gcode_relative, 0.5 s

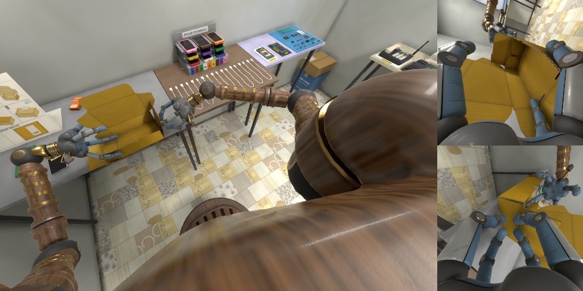R 650 8 879, 11 86 -50, 72 28 64, 29, tips 0 -24 179, 23 -1 178, 0 24 179, -24 0 179. L 665 264 918, 8 -98 -18, -88 1 -47, 189, tips 0 106 179, 104 0 179, 0 -103 179, -98 -5 180. Base. Head -26 61. Camera 91 -30 1497, 44 -22 -87, -44 -90 0

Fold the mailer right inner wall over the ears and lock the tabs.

T1 G91 G1 X3.6 Y35.2 Z20.2 A-0.5 B-1.7 C9.4 S49.8
T1 M100 (thumb) 0.0 -11.5 0.0
T1 M100 (index) 17.9 1.3 0.5
T1 M100 (middle) -0.2 14.1 0.4
T1 M100 (ring) -13.0 0.0 -0.2
T2 G91 G1 X-0.1 Y-0.5 Z0.2 A0.0 B0.0 C0.0 S174.3
T2 M100 (thumb) 0.0 -1.8 -0.9
